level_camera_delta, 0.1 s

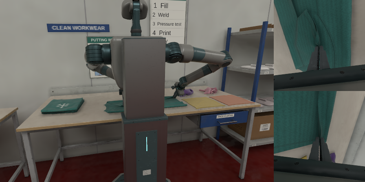R 359 458 1569, -14 71 69, -15 -70 69, 4. L -114 450 1334, -9 90 43, 19 44 -88, 3. Base. Camera 1285, 0 24 97, 100 2 0

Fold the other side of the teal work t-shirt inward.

R499495504500499500523 L499499504495500499516 B500500500
